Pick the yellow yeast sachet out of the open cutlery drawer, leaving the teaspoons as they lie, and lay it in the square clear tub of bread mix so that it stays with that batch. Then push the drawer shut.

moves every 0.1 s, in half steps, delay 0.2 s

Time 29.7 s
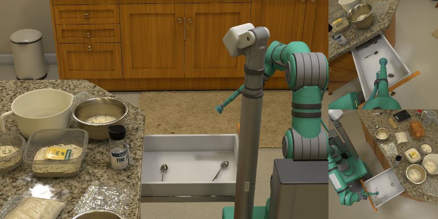C530 R554756681437576515534510593040e596665580

R597552514
R589566512498500501500
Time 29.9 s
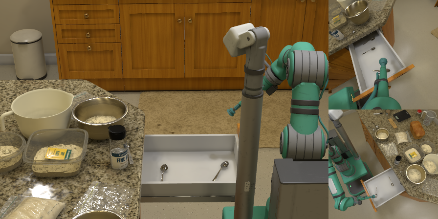C530 R565760683436576515534510594040e598666586

R577578507
R561590503500500500500
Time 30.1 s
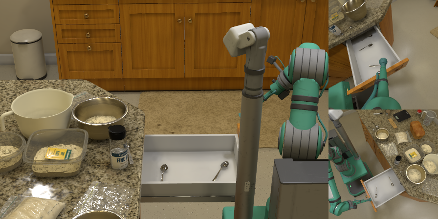C530 R576767685435575515533510594040e602668592

R545598498
R529604495
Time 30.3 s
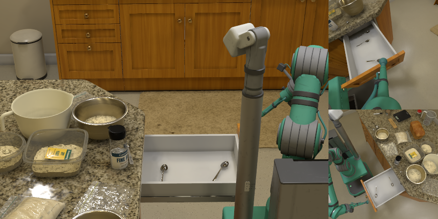C530 R584776685435574514533511594040e606670599

R517608493
R499606489
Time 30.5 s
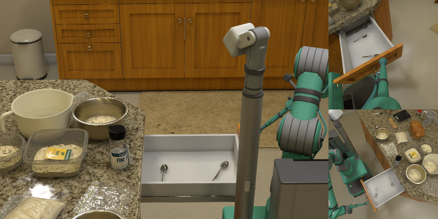C530 R588787685434574514533511594040e609674604

R481596490
R460562495
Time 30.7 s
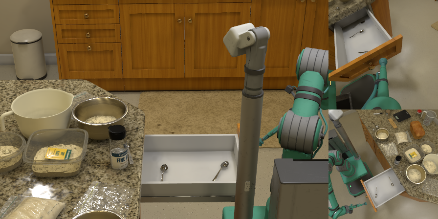C530 R589799684434574514533511594040e612678610

R448524497
R446502498
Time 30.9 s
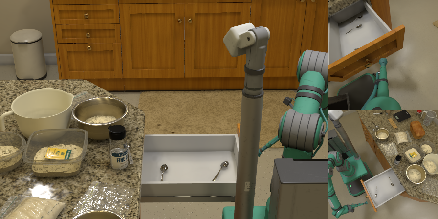C530 R586809683434574514533512594040e611681613

R449500499
R445498501
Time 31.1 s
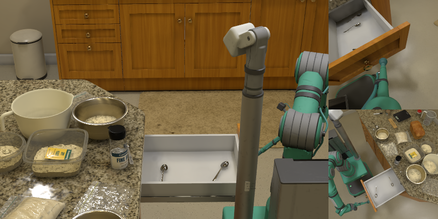C530 R579811683435575514533511594040e609681613

R431496500
R410496500
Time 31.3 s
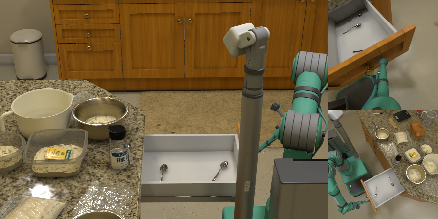C530 R575811683435575514533511594040e606680612

R397498500
R390496500
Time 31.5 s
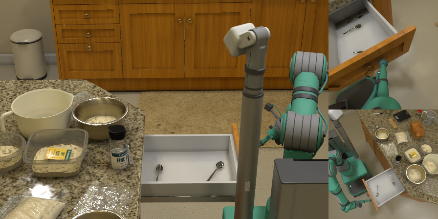C530 R567811683435575514533511594040e603680611

R387498499
R387498499
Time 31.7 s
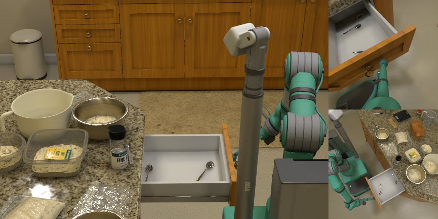C530 R556811683435575514533511594040e598679611

R387496499
R387496499
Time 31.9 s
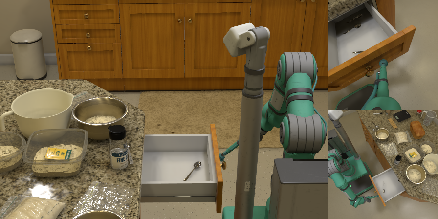C530 R544811683435575514533511594040e594680611

R387496499
R387498499
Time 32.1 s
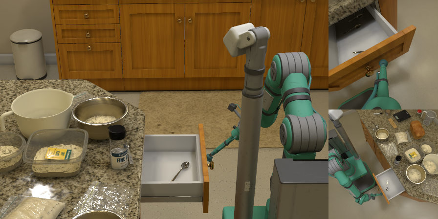C530 R532811683435575514533511594040e589680611

R388496501
R388496501
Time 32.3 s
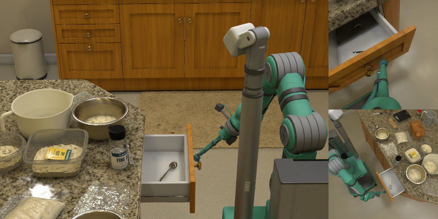C530 R521811683435575514533511594040e585681611

R388496501
R387496499
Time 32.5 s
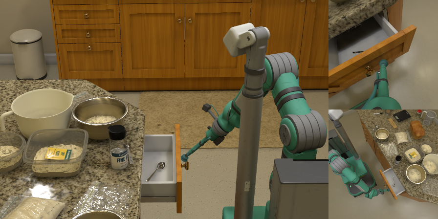C530 R509811683436575514533511594040e580682613

R390496500
R406496500
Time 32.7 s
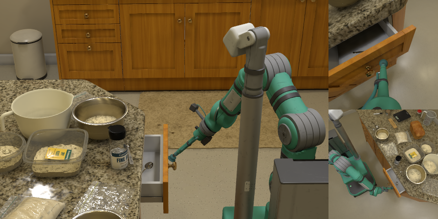C530 R497811683436575514533511594040e575683614

R428496501
R447496500
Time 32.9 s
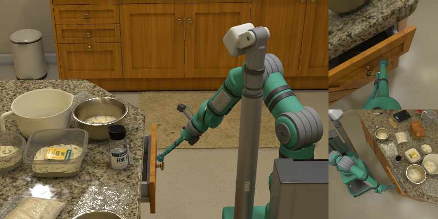C530 R486811683435575514533511594040e570684615

R457496501
R465496499
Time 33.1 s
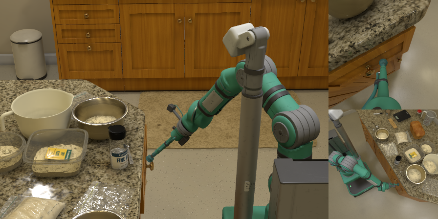C530 R479811683435575514533511594040e567685616

R473498501
R496494500
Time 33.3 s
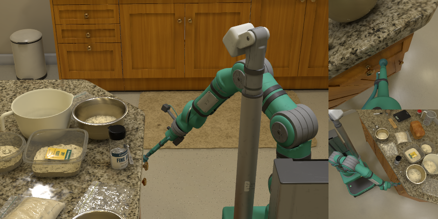C530 R475810683435575514533511594040e565686616

R516484500
R546476500
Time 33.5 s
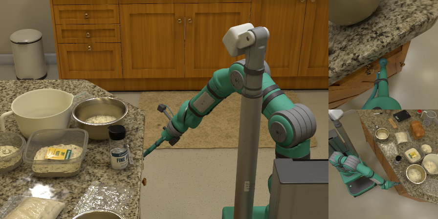C530 R473811683435575514533511594040e564686616

R569468500
R580464499
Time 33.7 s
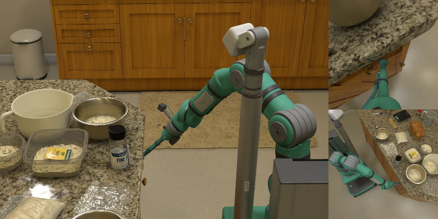C530 R477808683435575514533511594040e567684615

R577466498
R559474499500500500500
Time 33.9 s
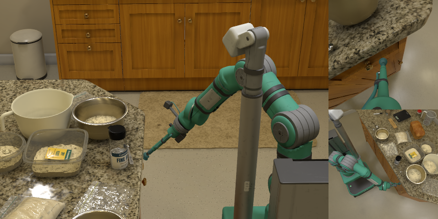C530 R483805683435574515533511594040e572681612

R538482499
R518492499
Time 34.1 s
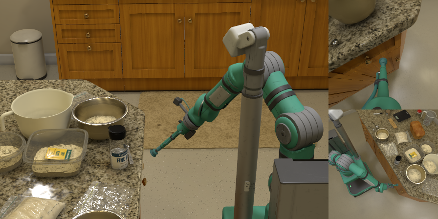C530 R491802683435574515533511594040e576679610

hold
hold
